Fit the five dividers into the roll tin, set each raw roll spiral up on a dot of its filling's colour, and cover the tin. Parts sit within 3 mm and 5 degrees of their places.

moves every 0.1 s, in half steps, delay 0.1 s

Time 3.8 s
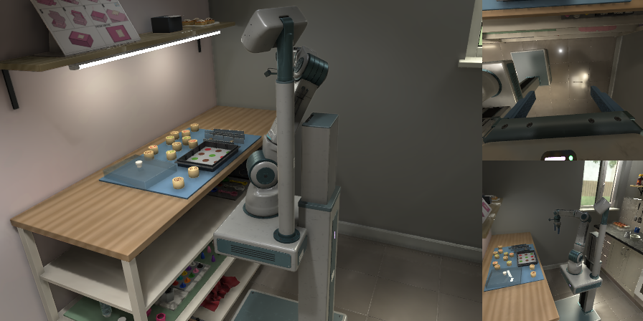C523 R545624676500600500543500590110e555565589

hold
E494500
E477500
E452500
E423500
E394500
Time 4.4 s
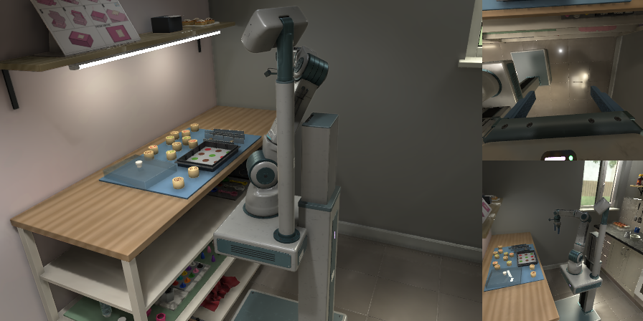C523 R545624676500600500543500590110e555565589

E369500
E347500
E331501
E320501
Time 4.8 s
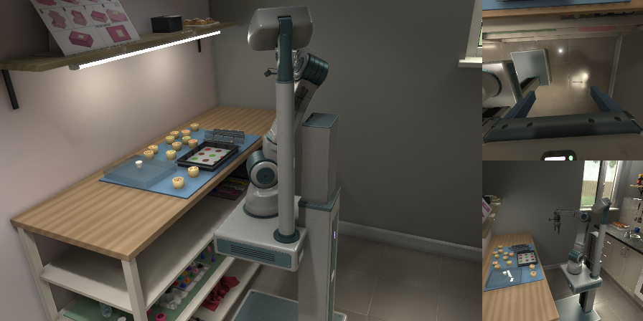C523 R545624676500600500543500590110e555565589

E316501
E319500
E328500
E342500
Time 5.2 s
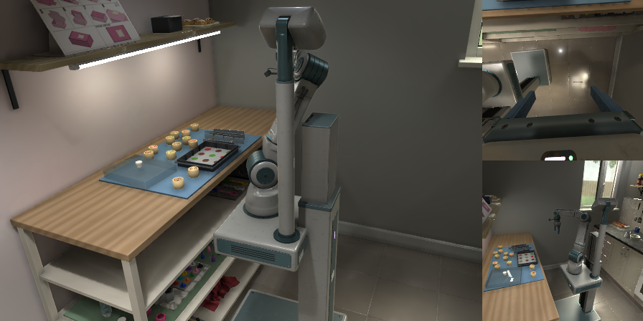C523 R545624676500600500543500590110e555565589

E362500
E387500
E417500
E448500
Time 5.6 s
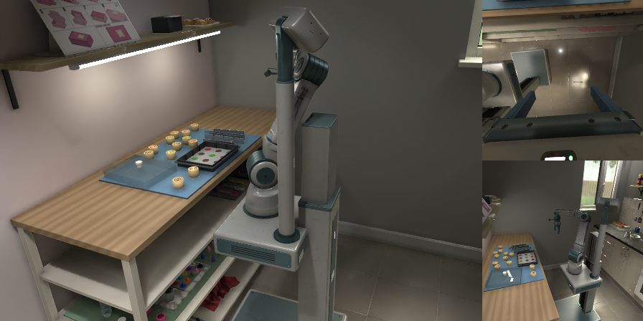C523 R545624676500600500543500590110e555565589

hold
hold
hold
hold
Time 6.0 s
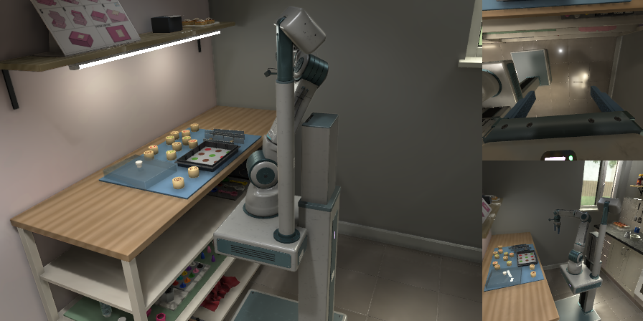C523 R545624676500600500543500590110e555565589

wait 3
E508501
E525501
E550501
E577501
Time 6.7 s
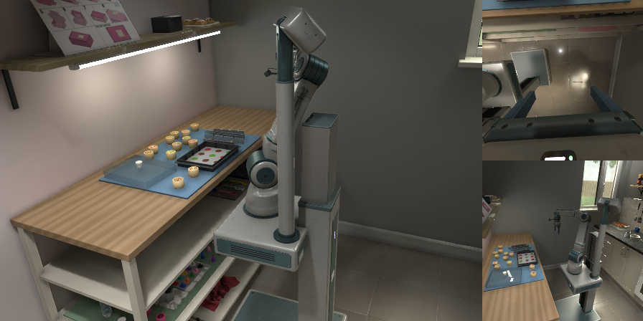C523 R545624676500600500543500590110e555565589

E604501
E628502
E650502
E667503
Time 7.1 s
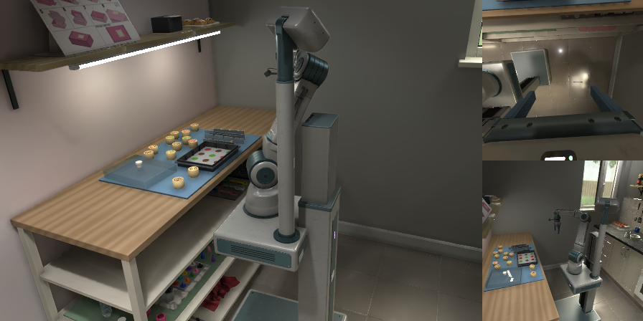C523 R545624676500600500543500590110e555565589

E679503
E686503
E688503
E685503
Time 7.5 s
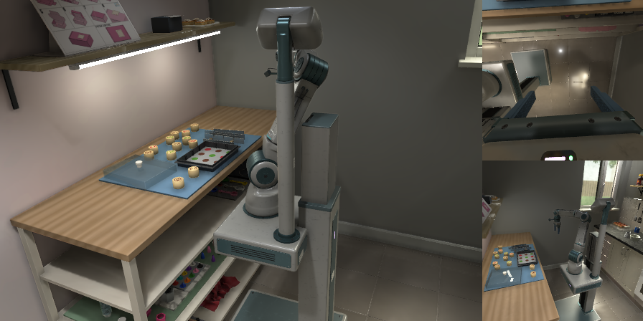C523 R545624676500600500543500590110e555565589

E677502
E663502
E645502
E623502
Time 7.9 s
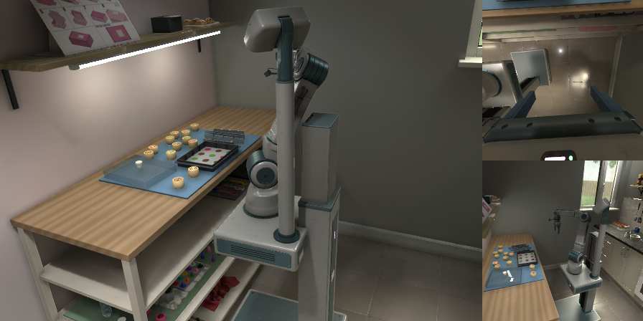C523 R545624676500600500543500590110e555565589

E598502
E569501
E541500
hold
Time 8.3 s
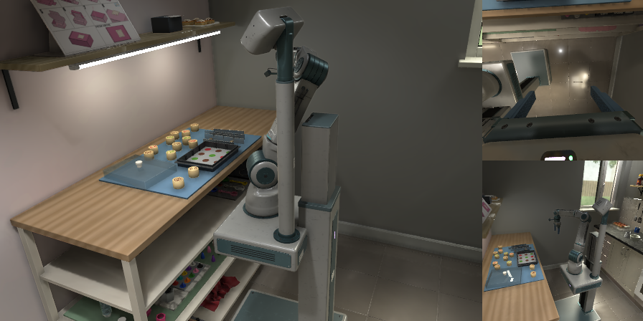C523 R545624676500600500543500590110e555565589

hold
hold
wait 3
B500500499
B497500494
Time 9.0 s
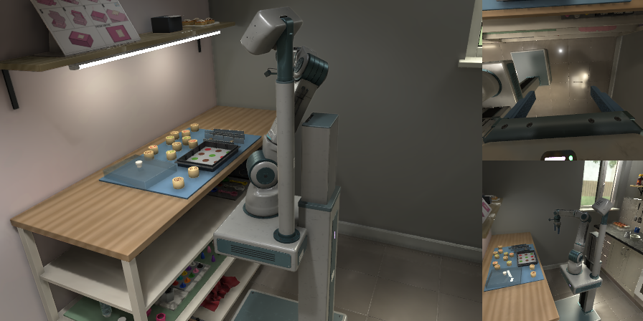C523 R545624676500600500543500590110e555565589

B493500485
B488500472
B484501460
R501500499 B479501450
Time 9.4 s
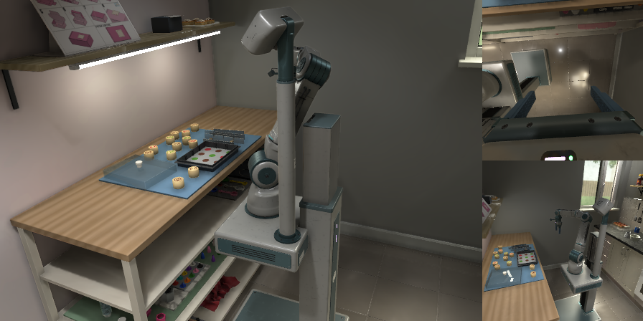C523 R550624674500600500546500589110e558565587

B475501442
B472502436
R503500500 B469502427
B466503421
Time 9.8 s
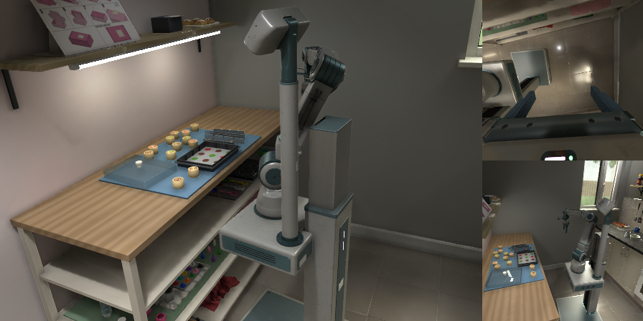C523 R578624662500600499561500579110e571565573

B464503418
B463503415
B463503415
B463503414
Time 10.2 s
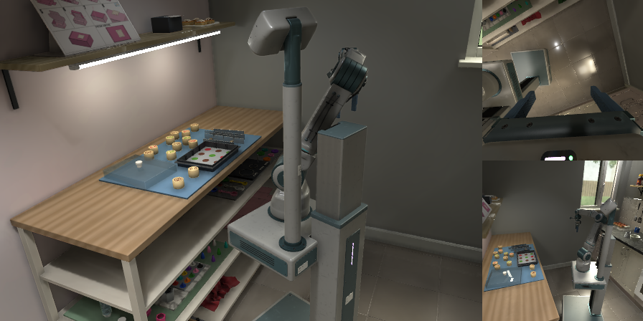C523 R607624643500600499576500565110e581565559

B463503414
B464503417
B466503422
B469503429
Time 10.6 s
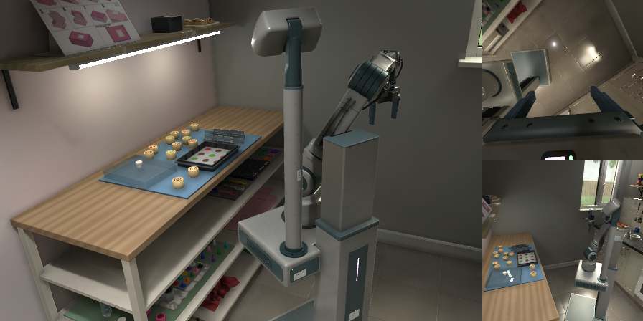C523 R637624609500600499590500543110e590565533

B472502436
B475502445
B479501453
R498500502 B483501462
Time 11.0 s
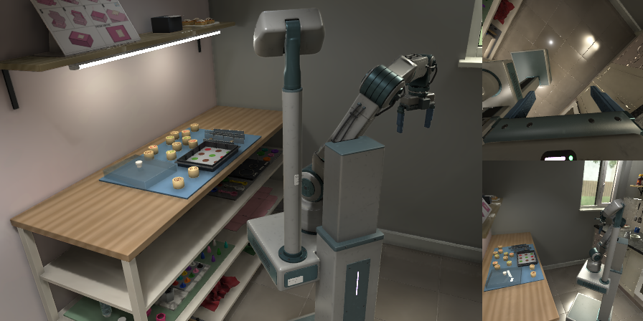C523 R652624583500600500597500526110e592565517

B488501472
B493501482
R498500502 B498501491
B502501492
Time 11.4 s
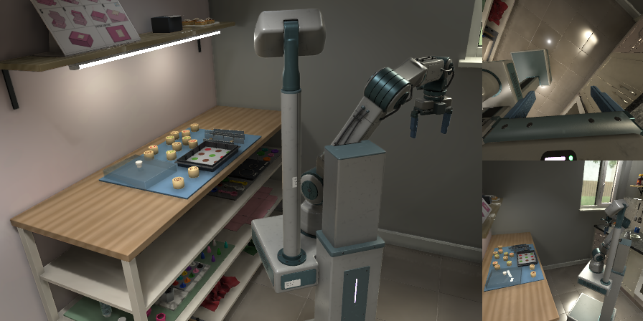C523 R656624572500600500598500519110e592565512

B507501483
B512500468
R502500500 B518500454
B522499443
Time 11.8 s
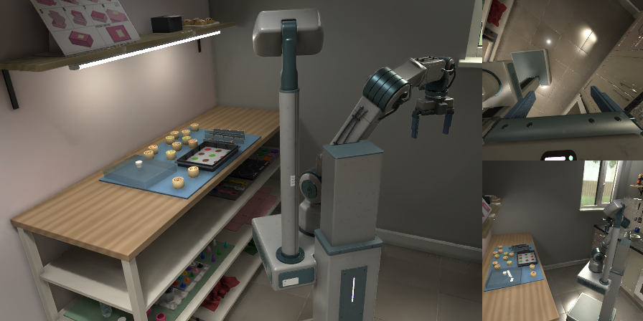C523 R658624571500600499599500515110e591565514

B525499436
R500500500 B528498426
B531498420
B534497413
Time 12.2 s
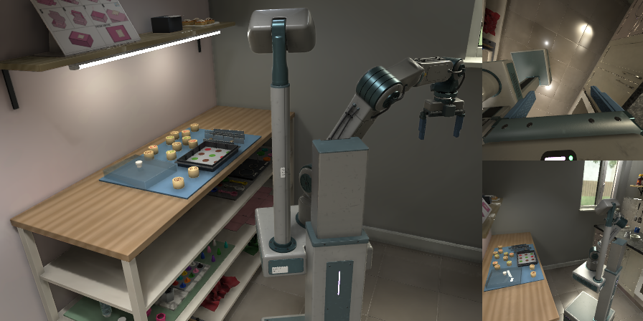C523 R662624565500600500600500501110e588565518

R500500500 B535497410
B536497408
B536497409
B535496410
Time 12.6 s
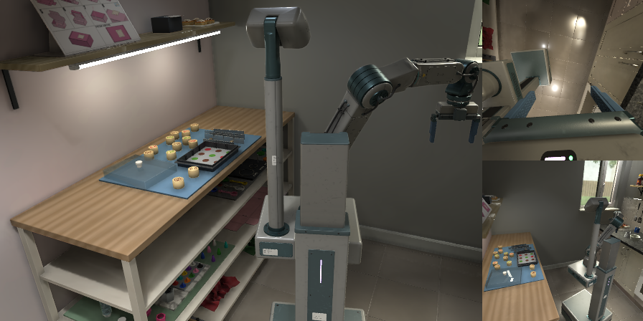C523 R667624553500600500597500477110e584565525

B534496412
B533497419
B530497428
B527497436
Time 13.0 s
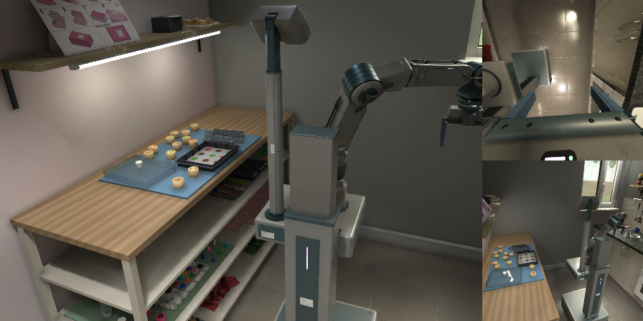C523 R669624540500600500589500455110e581565533

R500500500 B523498443
B519498456
B515498467
R500498500 B510499478
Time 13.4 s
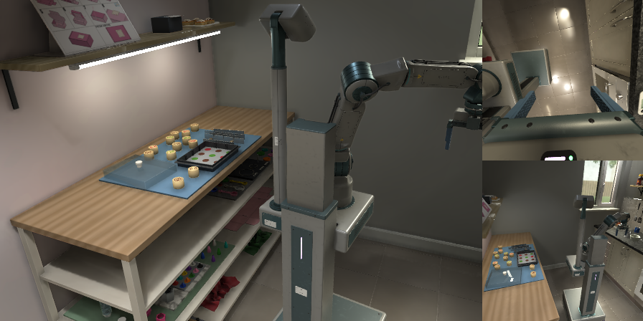C523 R669624532499600500581500441110e581565539

B505499490
R500500503 B502499500
B502499506
B505499514
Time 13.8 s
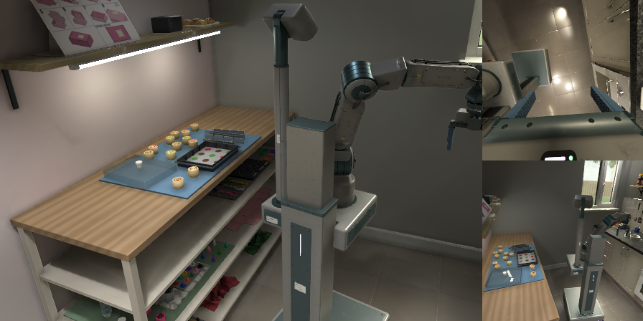C523 R669624531500600500578500438110e582565541

B508499522
B511499529
B513499536
B516500542
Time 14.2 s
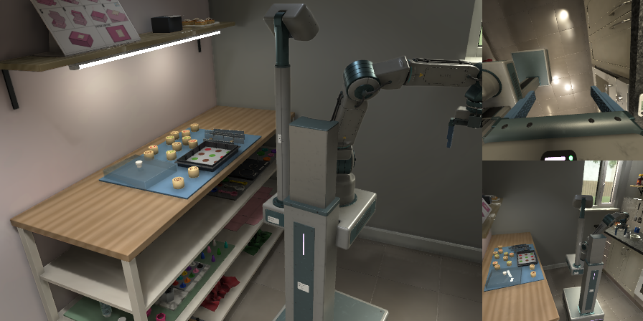C523 R673624539500600500582500442110e586565545

R502500501 B518500550
B520500556
B522500563
B525501569
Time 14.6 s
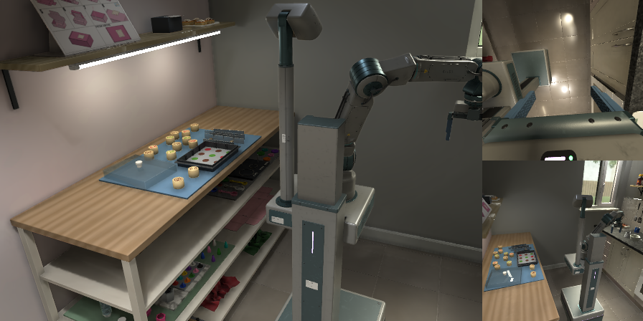C523 R680624555500600500587500451110e593565551

R500500503 B527501575
B528502581
B530502585
B531503590
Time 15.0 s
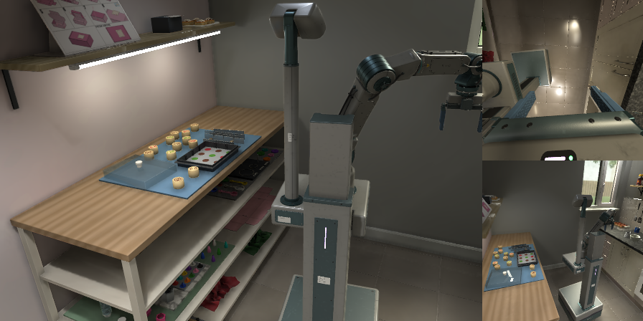C523 R688624588500600500596500470110e605565568

B533503591
B534503595
B535503595
B535504598
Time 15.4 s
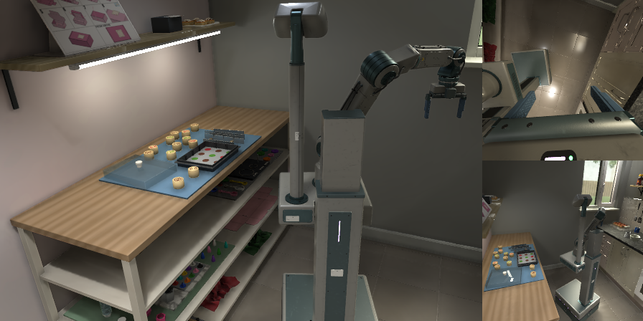C523 R689624622500600500600500491110e611565582

B536504599
B537504598
B537504596
B536504596
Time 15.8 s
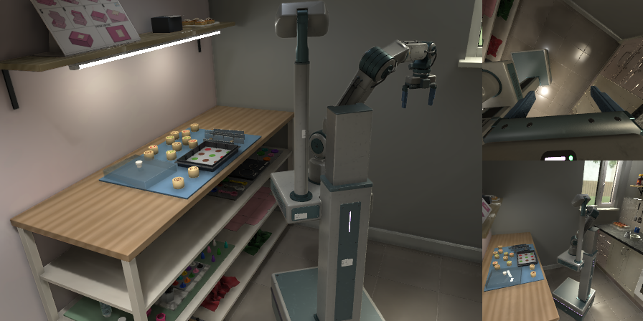C523 R679624668500600499598500520110e615565611

B536504595
B536504592
B535504590
B534504587
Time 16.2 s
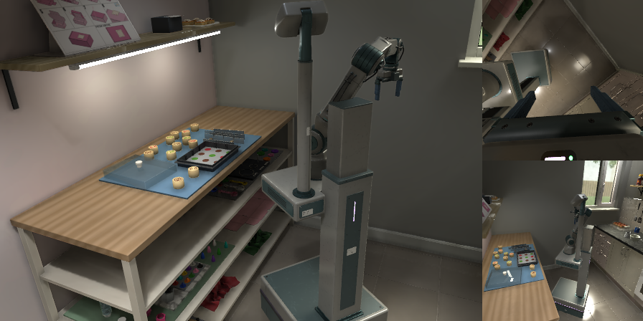C523 R661624701500600499591500542110e613565628

B533504584
B532504579
B530504575
B528503570
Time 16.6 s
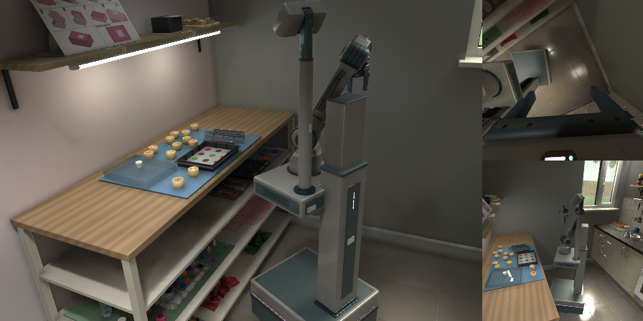C523 R635624731500600499578500563110e607565648

B526503565
B525503560
B523503557
B521503551
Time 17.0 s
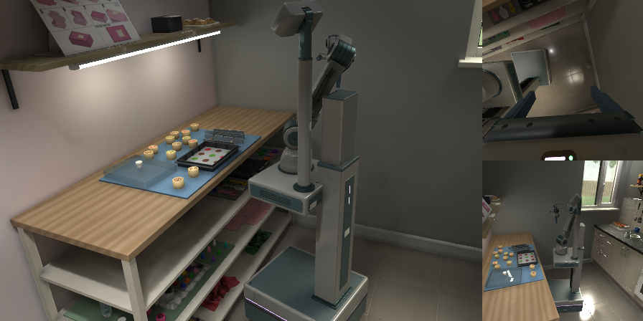C523 R607624751500600499563500578110e595565666

R501498498 B518502545
B516502540
B513502534
B511502529
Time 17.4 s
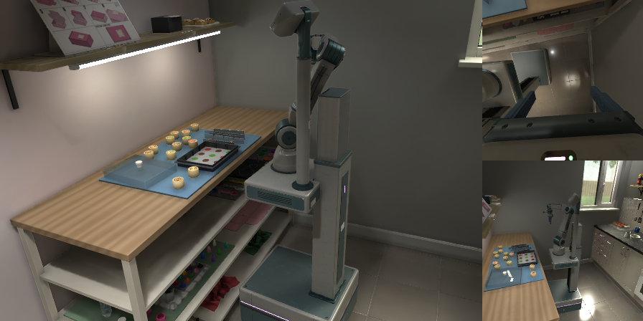C523 R588624760500600499552500585110e588565673

B508502521
R501500499 B506502515
R503500500 B503502509
hold
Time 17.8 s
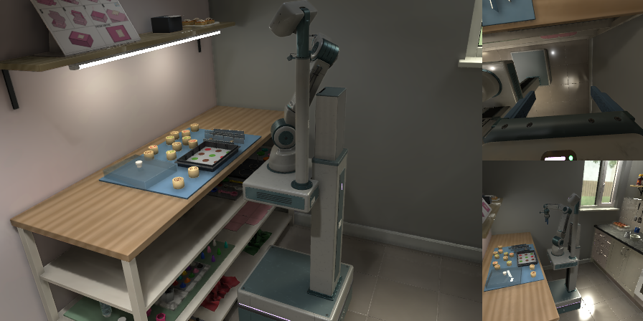C523 R580624763500600500548500588110e585565676

hold
hold
hold
R479508498500500500460 B500500500
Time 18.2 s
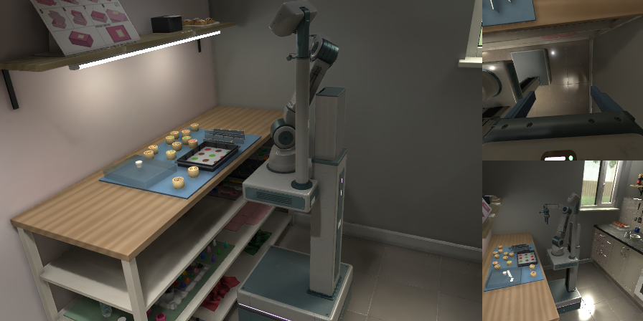C523 R580624763500600500548500588110e585565676

R456518497500500500460
R424530495500502500460
R407538494500502500460
R394542492500502500460
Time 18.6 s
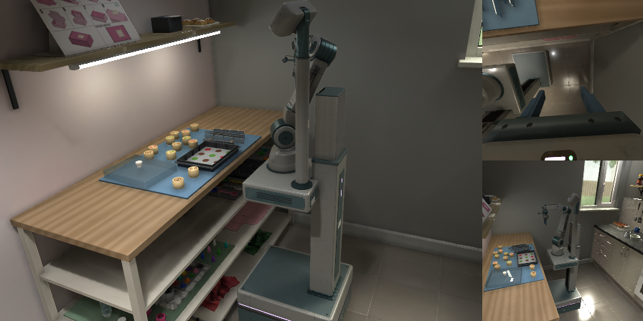C523 R572627763500600500548500588070e582564676

R390544494500500500475
R388544492
R388544492501502501500
R391544492
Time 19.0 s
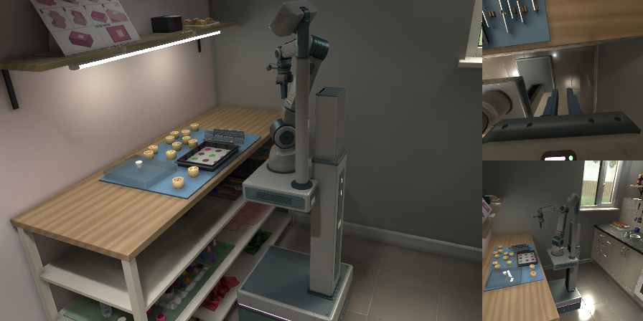C523 R550636762501600499548500587016e574561679

R391544492
R390544494
R390544494499502501500
R391544492
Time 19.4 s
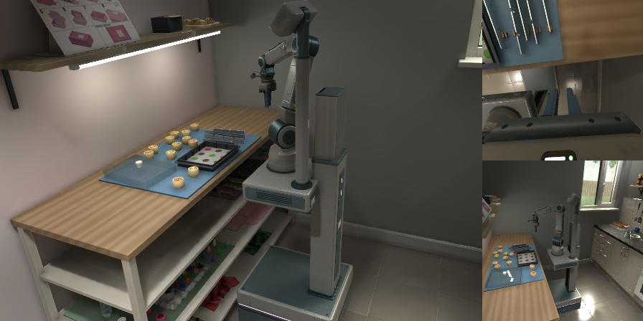C523 R525646760501600500550500587016e563559688

R391544492
R388544492501500501500
R388544492501502501500
R388544492
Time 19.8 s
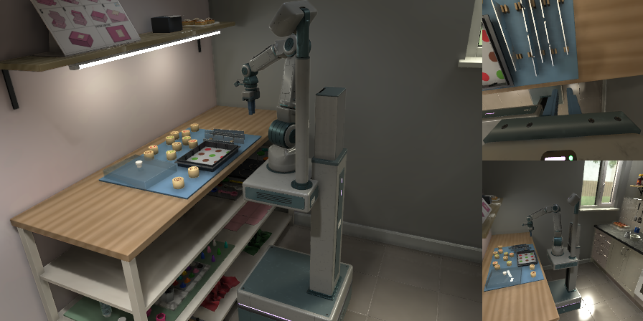C523 R506654759500600499551500586016e559561698

R391544492
R403550493
R420556493500502500500
R449556496
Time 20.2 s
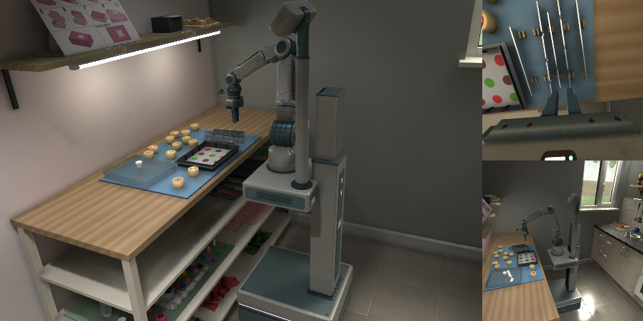C523 R485663758500600500551500586016e550566713

R476548498
R494528500
hold
hold
